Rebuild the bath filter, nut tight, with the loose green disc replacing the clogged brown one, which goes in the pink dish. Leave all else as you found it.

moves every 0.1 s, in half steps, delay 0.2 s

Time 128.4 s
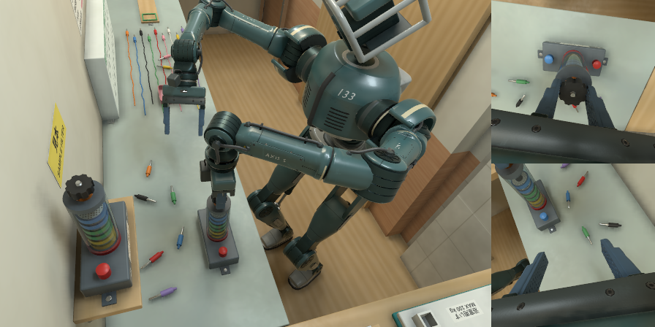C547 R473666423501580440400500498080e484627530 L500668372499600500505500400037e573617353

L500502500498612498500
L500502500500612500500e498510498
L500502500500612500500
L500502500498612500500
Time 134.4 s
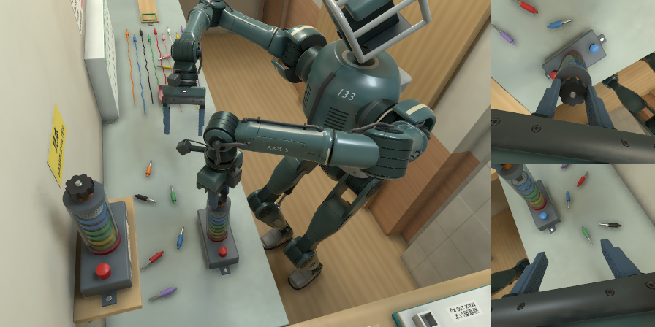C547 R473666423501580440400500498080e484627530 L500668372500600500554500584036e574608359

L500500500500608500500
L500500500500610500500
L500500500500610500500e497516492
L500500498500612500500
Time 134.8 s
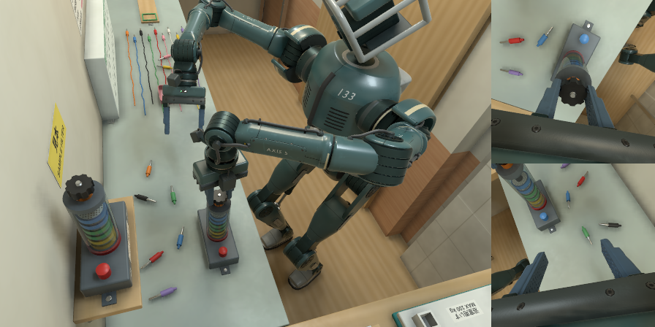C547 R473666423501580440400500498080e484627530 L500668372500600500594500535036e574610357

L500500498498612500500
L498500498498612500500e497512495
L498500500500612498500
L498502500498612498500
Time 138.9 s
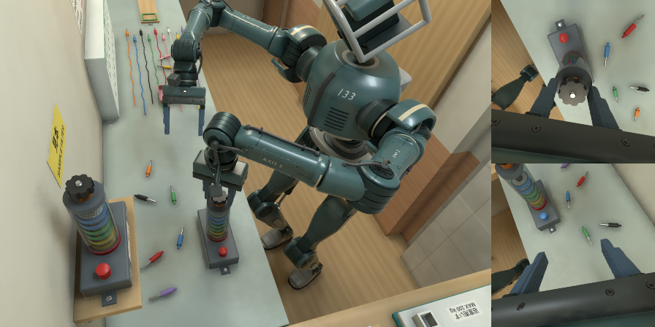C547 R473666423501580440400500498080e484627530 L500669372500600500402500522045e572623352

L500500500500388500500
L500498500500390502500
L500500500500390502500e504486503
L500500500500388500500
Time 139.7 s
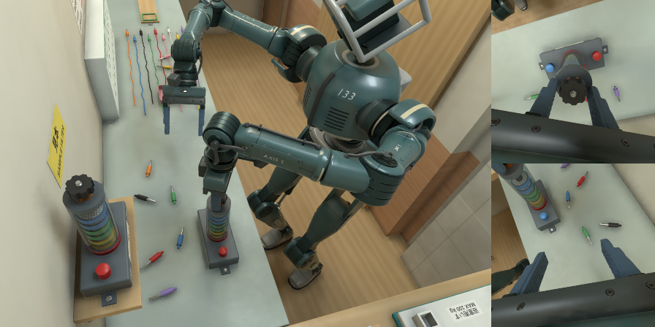C547 R473666423501580440400500498080e484627530 L500669372500600500488500401045e572619353

L500500500500390502500e503486505
L500500498500388500500
L500500500502388500500e501484506
L500500500500388502500
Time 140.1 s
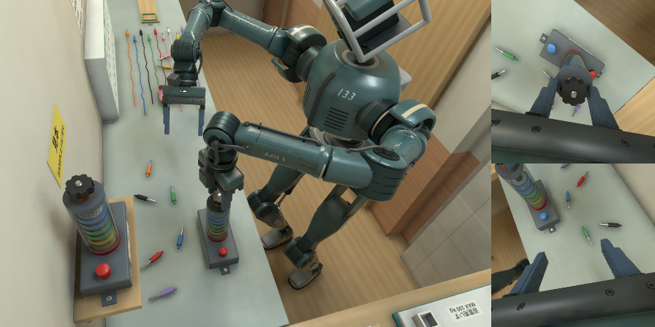C547 R473666423501580440400500498080e484627530 L500669372500600499566500425045e573616354

L500500500500388502500
L500500502500388500500e501484510
L500500502502388500500
L500498500500388502500e503480510
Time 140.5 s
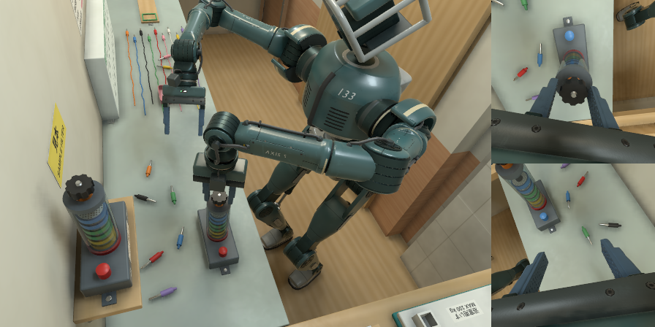C547 R473666423501580440400500498080e484627530 L500669372500600499600500498045e573613355

L500500498500388500500
L500500500500416500500
L500500500500458500500
hold
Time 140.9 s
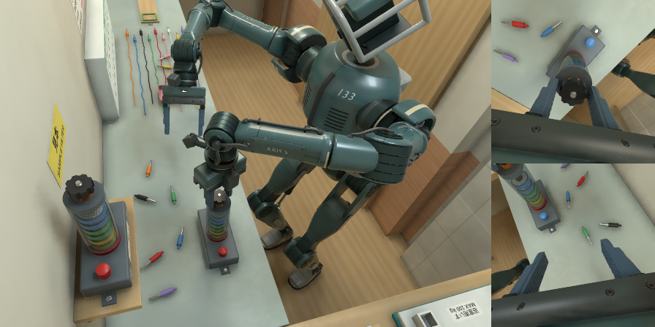C547 R473666423501580440400500498080e484627530 L500669372500600500569500573045e574609358

hold
L500500500500500500460
L500500500500500500460
L500500500500500500460
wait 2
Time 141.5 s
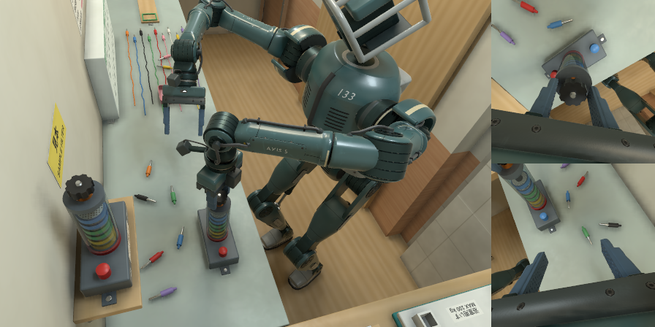C547 R473666423501580440400500498080e484627530 L500669372500600500554500584045e574609358

L500500500500500500460
hold
hold
L500500500500526500500e500498500
L500500500500570500500
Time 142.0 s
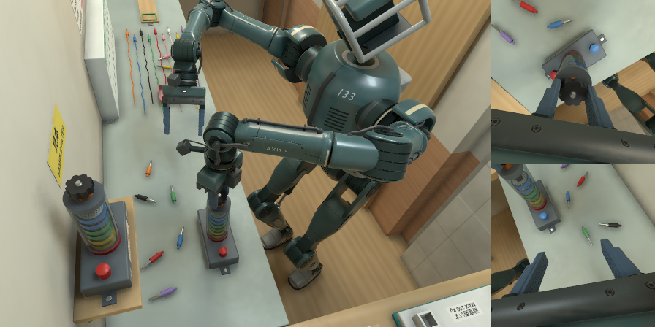C547 R473666423501580440400500498080e484627530 L500669372500600500554500584036e574609358

L500502500500600500500
L500502500500608500500e499516492
L498502500500610500500
L498502498500612500500
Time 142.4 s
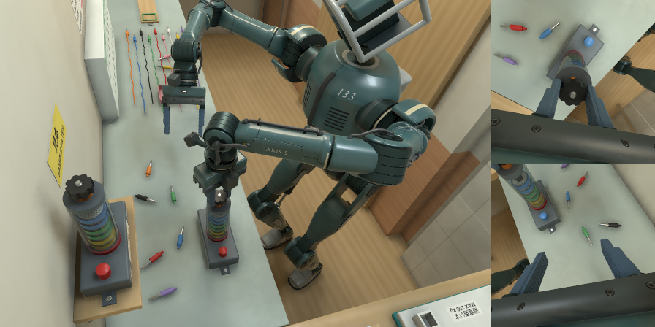C547 R473666423501580440400500498080e484627530 L500669372500600500585500553036e574611357

L498502498500612500500e497514493
L498502498500610500500
L498502498500610500500
L498502498498610500500e495514495
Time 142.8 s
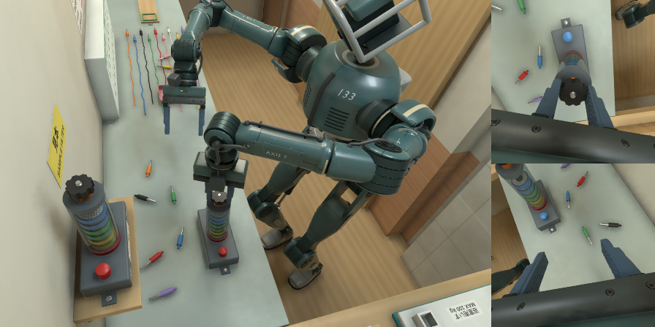C547 R473666423501580440400500498080e484627530 L500669372500600500596500473036e574614355

L498502500498610500500
L496502499498612498500e494512499
L496502499498612498500
L496502499498612500500e496510499
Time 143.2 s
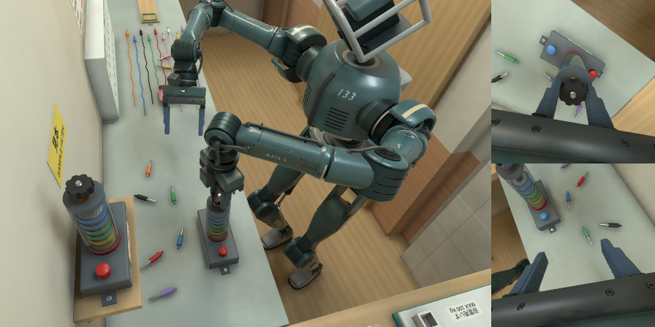C547 R473666423501580440400500498080e484627530 L500669372499600500545500411036e573617353

L496502499500612500500
L496502499500610500500
L496502499500610500500e496506499
L498502502500612500500
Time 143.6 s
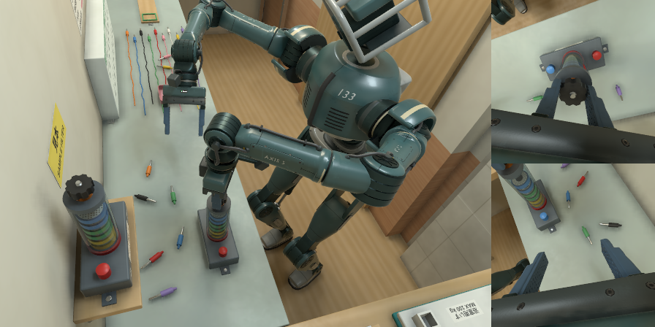C547 R473666423501580440400500498080e484627530 L500669372500600500464500407036e573620353

L498502502500614500500
L498502502500612500500
L498502502500612500500e496508499
L498502502500612500500
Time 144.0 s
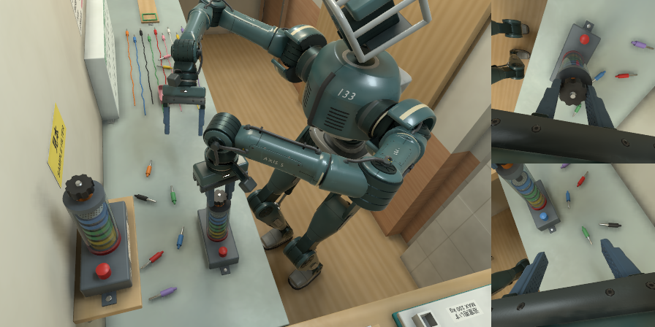C547 R473666423501580440400500498080e484627530 L500669372500600500407500464036e572622352

L498502502500612500500
L500502502500614500500e498506500
L500502502500612500500
L500502502500612500500
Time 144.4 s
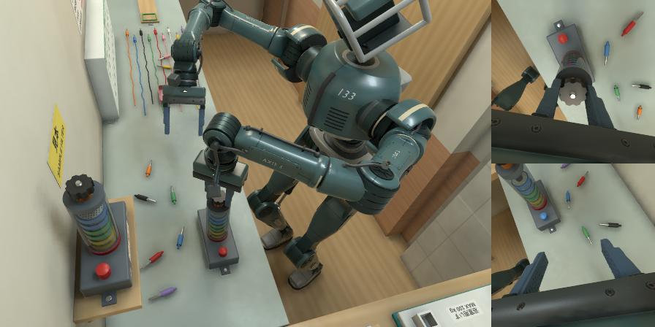C547 R473666423501580440400500498080e484627530 L500669372500600500411500545036e572625352

L500502500500612500500e498510498
L500502500500612500500
L500502500500588500500
L500502500498542500500
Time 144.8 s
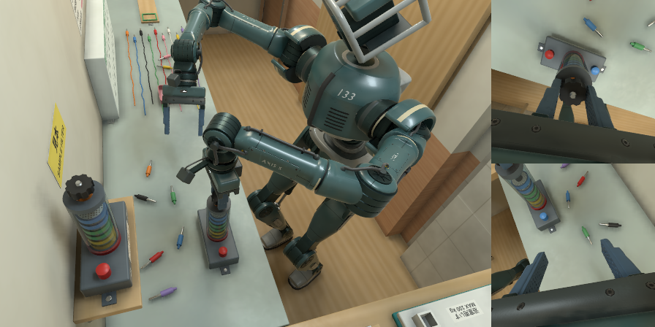C547 R473666423501580440400500498080e484627530 L500669372500600500473500596036e571626351

hold
hold
L500502500498500500510
L500502500498500500509
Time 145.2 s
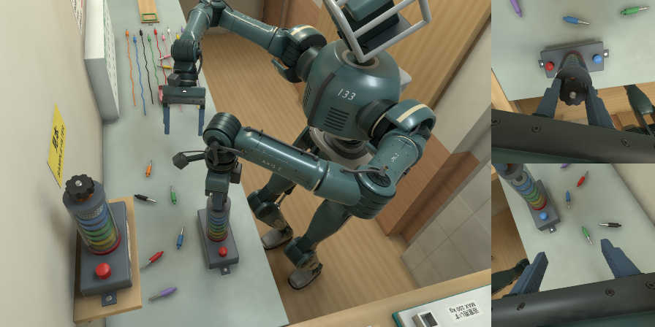C547 R473666423501580440400500498080e484627530 L500669372500600500512500599036e571627351

hold
L500500500500500500500
L500500500500492500500
L500500500500454500500e500492502
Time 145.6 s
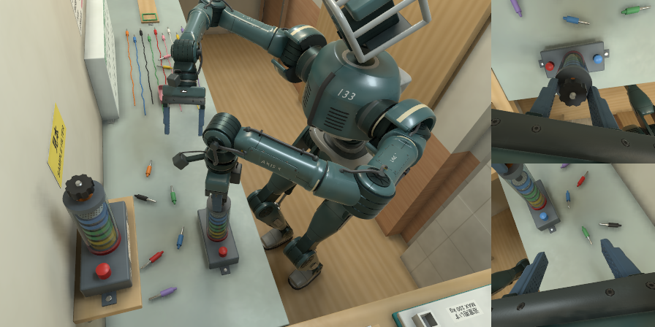C547 R473666423501580440400500498080e484627530 L500669372500600500512500599045e571627351

L500500500500412500500
L500498500500392500500e502488502
L500498500500388500500
L500500500500388502500
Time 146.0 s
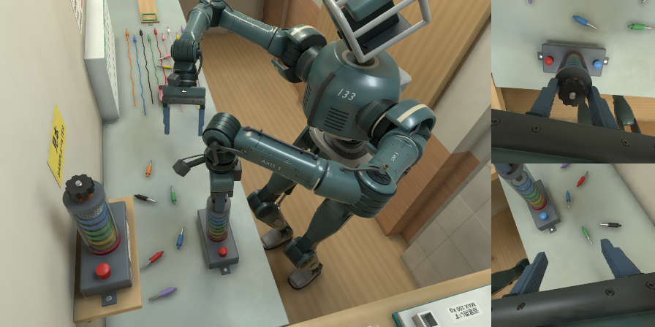C547 R473666423501580440400500498080e484627530 L500669372500600500479500598045e571627352

L500502500500390502500e504488501
L500500500500390500500
L500498500500390500500
L500500500500386500500e502492502
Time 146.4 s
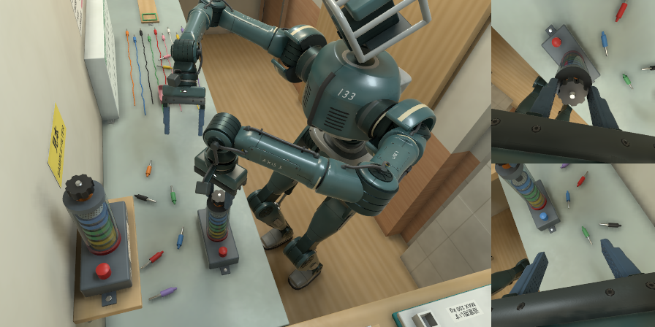C547 R473666423501580440400500498080e484627530 L500669372500600500414500550045e572624352

L500500500500386500500
L500500500500390500500
L500500500500388500500e501484504
L500500500500390500500
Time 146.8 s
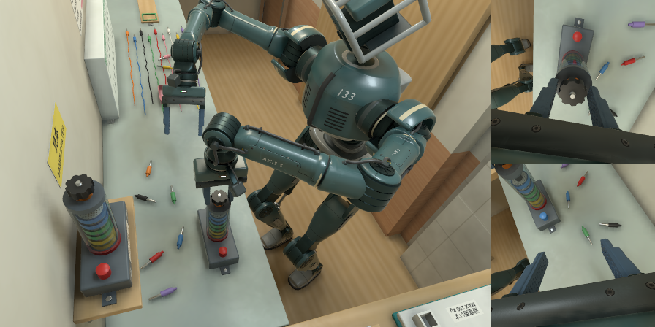C547 R473666423501580440400500498080e484627530 L500669372500600500405500470045e572623352

L500498500500390502500
L500500500500388502500
L500500500500388500500e503486505
L500500500500390500500
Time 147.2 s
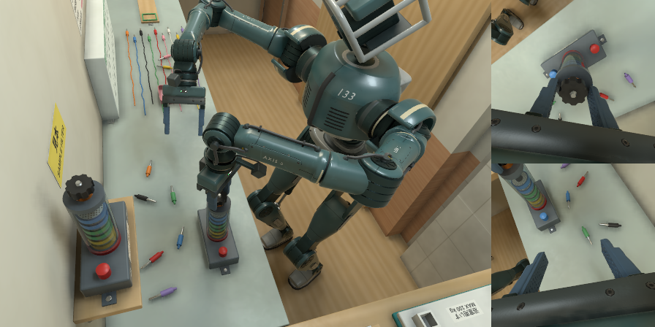C547 R473666423501580440400500498080e484627530 L500669372500600500458500409045e572620353

L498498500500388500500
L500500500502388500500e503486505
L500500500500388502500
L500500500500388502500
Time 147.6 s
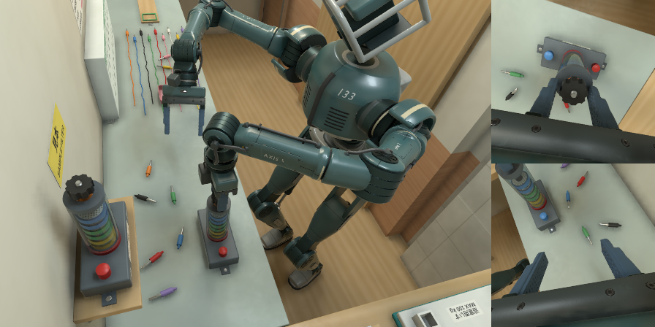C547 R473666423501580440400500498080e484627530 L499669372500600499539499408045e573618354

L500500500500390500500e501486506
L500500500500388500500
L500500500500388500500e503482508
L500500500500388500500
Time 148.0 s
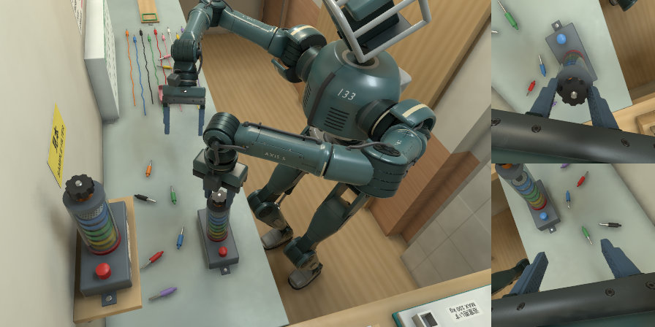C547 R473666423501580440400500498080e484627530 L500669372500600500594500467045e573615355

L500498500500390502500
L500500502500390502500e505480509
L500502500500396500500
L500500500500434500500
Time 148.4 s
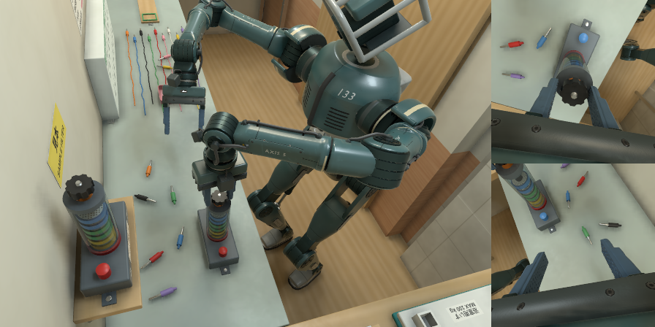C547 R473666423501580440400500498080e484627530 L499669372500600500588500548045e573611357

L500500500
hold
L500498500500500500460
L500500500500500500460
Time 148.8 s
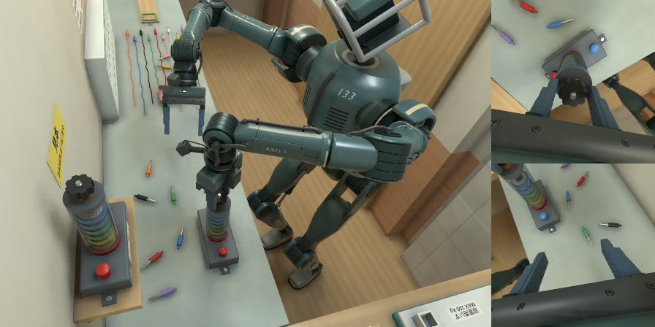C547 R473666423501580440400500498080e484627530 L500669372500600500554500584045e573609358

L500500500500500500460
L500500500500500500490
L500500500500508502490
L500500500500544500490
